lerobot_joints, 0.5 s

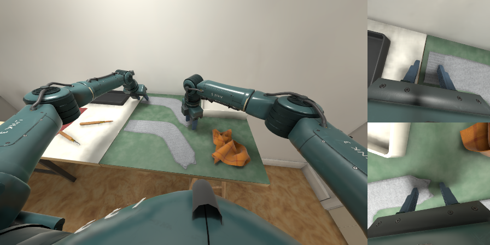R joints 83 0 -91 57 -96 84 -66, 543 31 753, 4 1 -100, -84 -55 -4, 54. L joints 83 31 -95 39 91 -49 9, 723 347 756, 51 -3 -86, 0 -100 4, 45. Torso joints 245. Base. Camera 108 10 1177, 71 9 -69, 13 -99 0
{"right_j1.pos": 83.4, "right_j2.pos": 0.4, "right_j3.pos": -90.8, "right_j4.pos": 57.3, "right_j5.pos": -96.4, "right_j6.pos": 84.0, "right_j7.pos": -66.0, "right_grip.pos": 49, "left_j1.pos": 83.0, "left_j2.pos": 31.4, "left_j3.pos": -95.1, "left_j4.pos": 38.9, "left_j5.pos": 90.6, "left_j6.pos": -49.1, "left_j7.pos": 9.0, "left_grip.pos": 41, "t1.pos": 244.7, "forward.pos": 0.0, "left.pos": 0.0, "turn_left.pos": 0.0}

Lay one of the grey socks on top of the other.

{"right_j1.pos": 83.2, "right_j2.pos": -0.7, "right_j3.pos": -90.9, "right_j4.pos": 55.1, "right_j5.pos": -96.3, "right_j6.pos": 83.8, "right_j7.pos": -67.1, "right_grip.pos": 13, "left_j1.pos": 82.9, "left_j2.pos": 30.6, "left_j3.pos": -95.1, "left_j4.pos": 38.1, "left_j5.pos": 90.8, "left_j6.pos": -49.8, "left_j7.pos": 9.0, "left_grip.pos": 5, "t1.pos": 243.3, "forward.pos": 0.0, "left.pos": 0.0, "turn_left.pos": 0.0}
